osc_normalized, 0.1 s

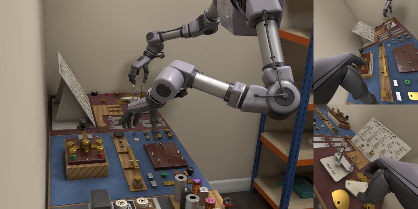R 380 -579 115, 3 5 -100, 85 53 6, 50, tips 15 14 124, 23 79 125, 5 79 125, -11 40 66, -27 38 59. L 369 288 210, 3 -4 -100, -64 77 -5, 96, tips 15 12 123, 26 -105 124, 5 -106 125, -16 -106 122, -40 -102 103. Base. Camera 399 1439 721, -6 -94 -34, -100 4 5

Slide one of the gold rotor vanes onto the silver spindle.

[-0.034, -0.098, -0.057, -0.005, -0.002, -0.160, -0.04, 0.000, 0.000, 0.000, 0.000, 0.000, 0.000, 0.000, 0.000, 0.000, 0.000, 0.000, 0.000, 0.000, 0.000, 0.000, 0.000, 0.000, 0.000, 0.000, 0.000, 0.000, -1.00, 0.000, 0.000, 0.000, 0.000, 0.000, 0.000, 0.000, 0.000, 0.000, 0.000, 0.000, 0.000, 0.000, 0.000, 0.000, 0.000, 0.000, 0.000]
